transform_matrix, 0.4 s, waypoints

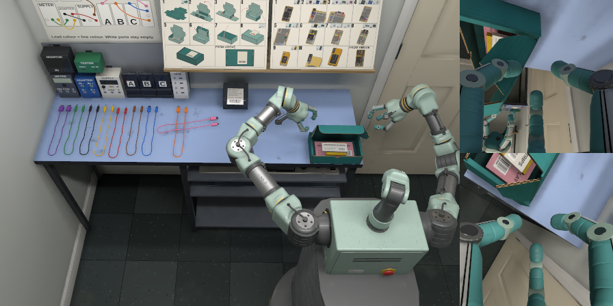R 603 -157 973, 20 49 -85, 96 6 27, 39, tips 0 -28 146, 24 14 146, -24 14 146. L 612 128 957, 18 -51 -84, 69 68 -26, 40, tips 0 28 147, 25 -14 146, -24 -14 147. Base. Camera -571 433 2421, 57 1 -82, 1 -100 -1
right matrix: -0.185 0.962 0.203 0.603 0.868 0.063 0.492 -0.157 0.460 0.267 -0.847 0.973; gripper: 0.039; thumb: 0.000 -0.028 0.146; index: 0.024 0.014 0.146; middle: -0.024 0.014 0.146
left matrix: -0.703 0.688 0.179 0.612 0.534 0.677 -0.506 0.128 -0.470 -0.260 -0.844 0.957; gripper: 0.040; thumb: 0.000 0.028 0.147; index: 0.025 -0.014 0.146; middle: -0.024 -0.014 0.147
base: 0.000 0.000 0.000

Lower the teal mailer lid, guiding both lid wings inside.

right matrix: -0.192 0.959 0.207 0.604 0.864 0.066 0.498 -0.144 0.465 0.275 -0.842 0.957; gripper: 0.040; index: 0.023 0.013 0.146
left matrix: -0.703 0.688 0.178 0.611 0.534 0.676 -0.507 0.129 -0.469 -0.262 -0.843 0.958
